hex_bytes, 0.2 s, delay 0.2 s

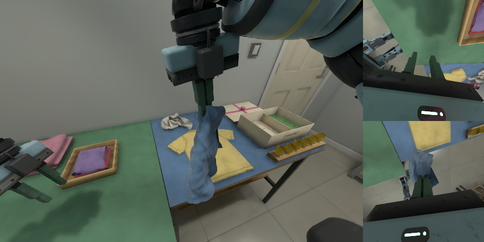R 49 121 224, 21 98 5, 94 -21 28, 2. L -333 322 159, 34 94 -3, 8 0 100, 33. Base. Head -17 34. Camera 502, 0 56 83, 100 0 0

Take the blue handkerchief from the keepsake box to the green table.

800800800800800800F4B800800800800800800B3D8009C87FD800800
